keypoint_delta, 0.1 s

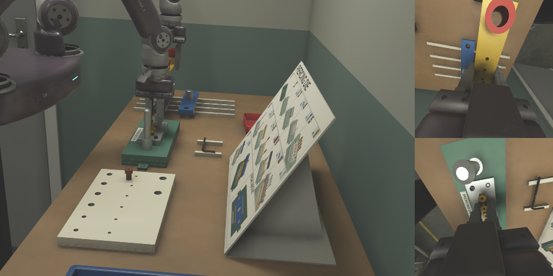R -120 417 1176, -1 100 0, 100 1 -6, 16. L -102 319 1435, -1 100 -1, -100 -1 7, 42. Base. Camera 482, 2 36 93, 100 -5 0

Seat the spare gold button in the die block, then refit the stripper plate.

R500504499516500501484500502 L500498500510500499489499500
